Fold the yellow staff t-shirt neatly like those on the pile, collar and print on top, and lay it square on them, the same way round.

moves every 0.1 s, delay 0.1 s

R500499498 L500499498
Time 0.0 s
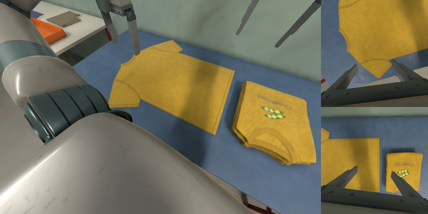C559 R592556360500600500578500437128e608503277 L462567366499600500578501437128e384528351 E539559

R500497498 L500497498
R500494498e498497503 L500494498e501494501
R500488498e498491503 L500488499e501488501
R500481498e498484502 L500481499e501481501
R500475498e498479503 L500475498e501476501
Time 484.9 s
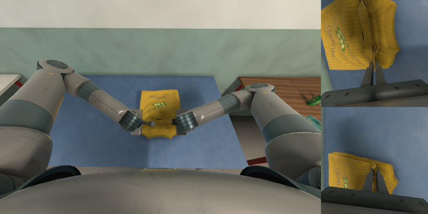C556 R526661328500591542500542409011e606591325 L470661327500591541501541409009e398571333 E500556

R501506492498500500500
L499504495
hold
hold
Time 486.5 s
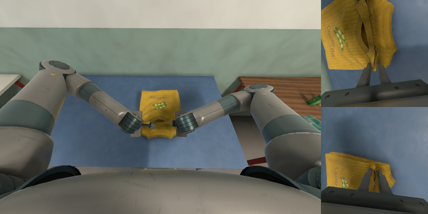C556 R526661325500592540501540408024e606592325 L470661325499591540501540409025e399571334 E500556

hold
L500499499
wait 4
L500500499
hold
hold
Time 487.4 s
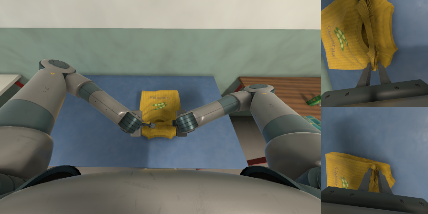C556 R526661325500592540501540408024e606592325 L470661325499592540501540408025e399570334 E500556

R500499497499499500500 L500499498499500500500
R500498495498499500503 L500499496498500500503
R500497492497500500500 L501497493496500500500
R500496490496500500504 L501497490495500499504
R500495487494500500500 L501496487494500499500
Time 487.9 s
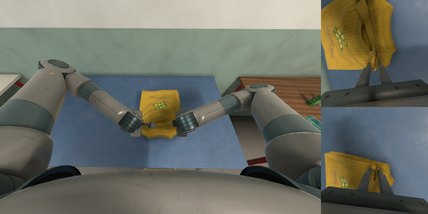C556 R526661324500592538501538408027e606591325 L470660324499592538500538408028e399570334 E500556

R500494485493500500500 L500496484492500499500
R500494482491500500500 L500495482491500500500
R500495479490500499503 L500495480490500500503
R500495477490500499500 L501495478490500500500
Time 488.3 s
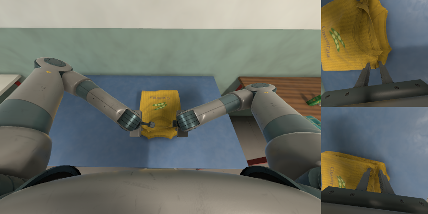C556 R526659320500595531501531405031e606590325 L470659320500595531501531405032e398568333 E500556

R499496477490500500500 L501495478489500500500
R500496479489500500500 L500495480489500500500
R501495482489500500500 L500495482490500500500
R502492487491500500500 L499492486491500500500
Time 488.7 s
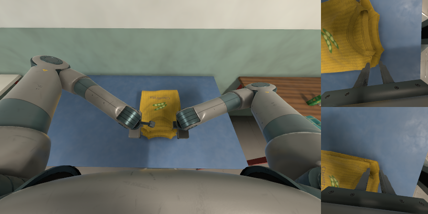C556 R526658313500598520501520402034e606590325 L470658313500598519501519402035e397566333 E500556

R502489490492500500500 L499489489492500500500
R503486493493500500500 L498486492493500500500e492480500
R504483495493500500500 L497483493493500500500
R505480495494500500500e508480504 L496481495494500500500
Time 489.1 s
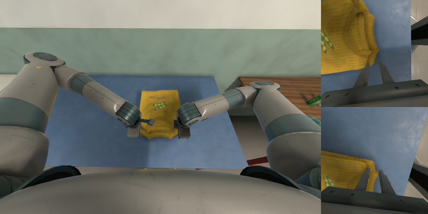C556 R527655309500599510501510401034e608587326 L470655309500599510501510401035e395562333 E500556

R505479496494500500500 L495479496494500500500
R504480496495500500500 L495480497495500500500
R504482497495500500500 L495481497496500500500
R503485497 L496485497496500500500
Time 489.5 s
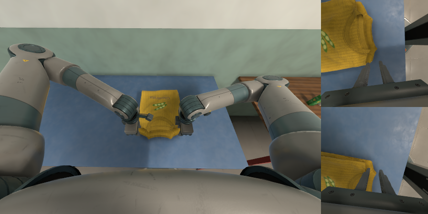C556 R529649308500600504501504400034e610581327 L468649308500600504501504400035e392555332 E500556

R503488497497500500500 L497488498
hold
L499496499
R500498499
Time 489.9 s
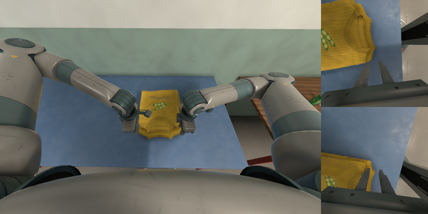C556 R530645308500600500501500400034e611578327 L467645308500600500501500400035e390551331 E500556

hold
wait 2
R500500501 L501500501
R499500503500500500496 L501500503500500500496
R498501507 L502501506
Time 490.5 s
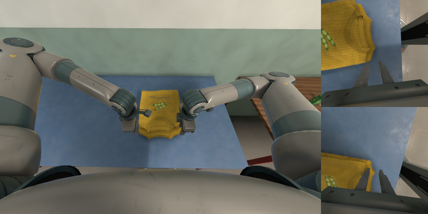C556 R530644308500600500501500400034e611578327 L467644308500600500501500400035e390551331 E500556

R498502510500501500495 L503502509500500500494
R497504512 L504504512
R497505514501501500494 L505505514500500500494
R496507516 L505507515
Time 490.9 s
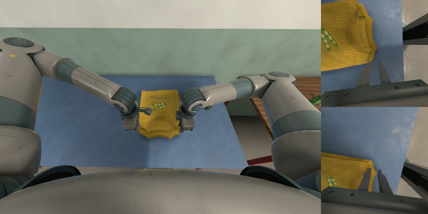C556 R529645311500600499501499400025e612578327 L468645311500600500501500400026e390551332 E500556

R496508517501500500495 L505508516500500500494
R496510517 L505510516
R496510516500500500496 L505511515500501500496
R497511516 L505512515
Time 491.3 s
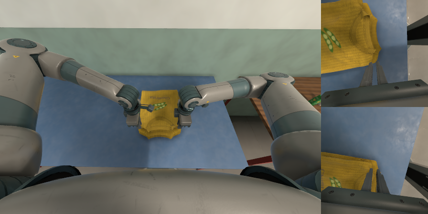C556 R528648316500600500500500400014e611578327 L469648316500600499501499400014e391552332 E500556

R497512516 L506513514
R497514515 L505514513
R497516514501500500497 L505516512
R497517510 L503516509e505508502
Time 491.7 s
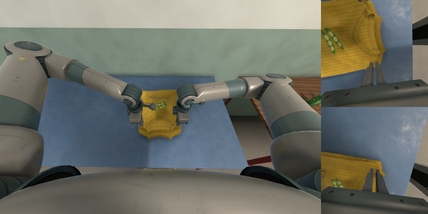C556 R527652322500600500500500400010e611580327 L471652321500600499500499400009e393554333 E500556

R498516506 L502516505501499499503
R499515503 L501514502501500499503
R500513501 L500513500501500500496
R500511499 L500510499
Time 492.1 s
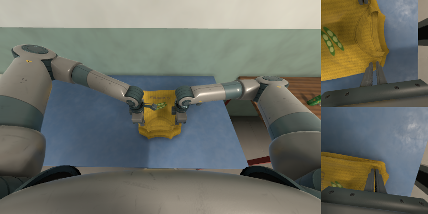C556 R526657325500600500500500400004e610583326 L472657323500600499500499400012e394557333 E500556

R500508499 L501508499500500500497
R500505499
L500502499500500500507
hold
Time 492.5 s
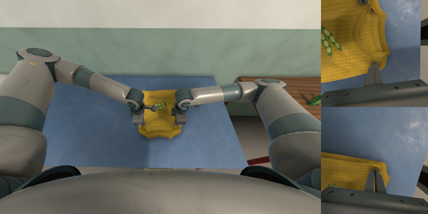C556 R526660325501600500500500400004e610585326 L472661324500600500500500400000e394559333 E500556

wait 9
L500500499
R500501499 L500501499
hold
L500502499
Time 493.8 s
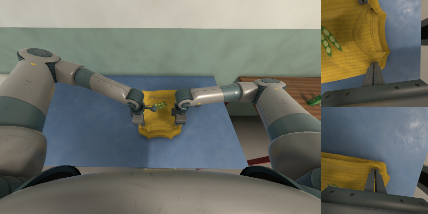C556 R526661325500600501500501400004e610585326 L472661324500600500500500400004e395560333 E500556

hold
L500500499
hold
L500500499
hold
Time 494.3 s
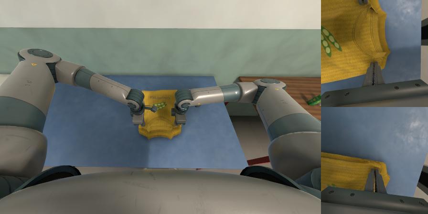C556 R526661325500600501500501400004e610585326 L472661324500600500500500400004e395560333 E500556

hold
hold
R500501499 L500501499
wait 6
R500500497 L500500497
R500500495 L500500496
R500500494 L500501495
R500501493 L500501494
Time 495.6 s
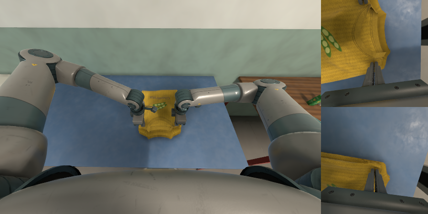C556 R526661324500600501500501400004e610585325 L472661323500600500500500400004e395560333 E500556

R500501493 L500500493
R500500493 L500500493
R500500493 L500501493
R500501493 L500501493
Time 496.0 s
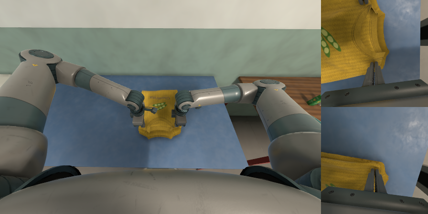C556 R526661323500600501500501400004e610586325 L472661322500600500500500400004e395561333 E500556

R500501493 L500501493
R500500493 L499500493
R500500492 L499500493
R500501492 L499501493
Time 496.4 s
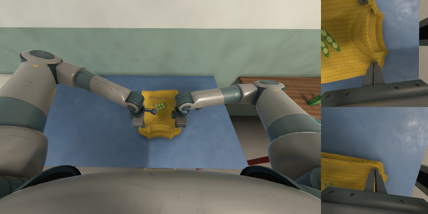C556 R526661321500600501500501400005e610586325 L472661320500600500500500400004e395561333 E500556

R500501492 L500501493
L500501494
hold
R500500497
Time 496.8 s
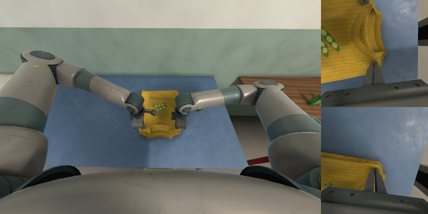C556 R526661320500600501500501400005e610587325 L472662319500600500500500400004e395562333 E500556

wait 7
R500497498 L500497497
R500493497499500500500 L500493497
R500487497 L500488497
R500482497499501501508 L500483497500500500507
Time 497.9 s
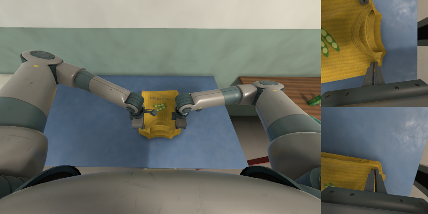C556 R526661319500600501500501400004e610587325 L472661318500600500500500400004e395561333 E500556

R501477497 L499478497
R503474496499500500513 L498474496500500500511
R507471495 L495471495
R511469494500500500509 L493468494500500500509
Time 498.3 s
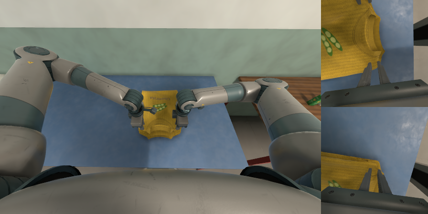C556 R526654318500600500500500400022e610583326 L472655318500600500500500400022e394557333 E500556

R516469492500500500500 L490468493
R520471492500500500506 L488470492500500500506
R521475491 L487475491
R519479492500500499503 L487479493500500500503e487480492
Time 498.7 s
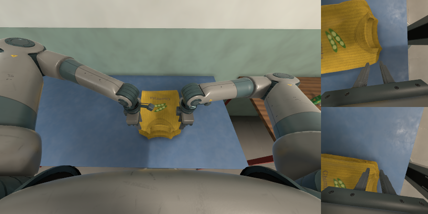C556 R531644316499600500500500400037e615577325 L469645316500600500500500400037e390550331 E500556

R516484493 L489484494e489485493
R512488495 L491487495
R508493496
hold
